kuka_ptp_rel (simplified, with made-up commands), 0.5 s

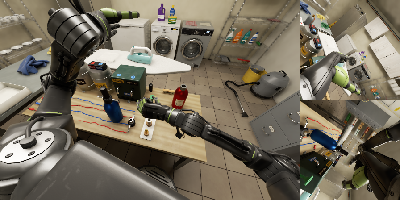R joints 54 21 -76 123 31 -28 -58, 362 174 322, 74 66 -15, -67 74 -3, 41, tips 15 8 125, 15 83 126, 6 44 74, -10 40 66, -21 39 59. L joints 68 55 -22 140 27 -108 147, 458 292 605, 94 -33 -2, -33 -93 16, 96, tips 15 12 123, 21 -106 124, 4 -106 125, -13 -107 122, -28 -104 102. Torso joints 453. Base. Head 24 49. Camera 93 33 678, 59 27 -76, 41 -91 0

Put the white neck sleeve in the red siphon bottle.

R: PTP_REL {A1 18.06, A2 -1.46, A3 -16.95, A4 -11.89, A5 31.24, A6 7.78, A7 -7.40}
R: GRIP(33.8)
R: SET_thumb({thumb_x -1.0, thumb_y 4.8, thumb_z 0.2})
R: SET_index({index_x 0.1, index_y -3.3, index_z 0.0})
R: SET_middle({middle_x 0.0, middle_y -1.0, middle_z 0.1})
R: SET_ring({ring_x 0.3, ring_y -0.1, ring_z -1.0})
L: PTP_REL {A1 -0.16, A2 0.10, A3 0.08, A4 0.12, A5 0.01, A6 0.04, A7 0.07}
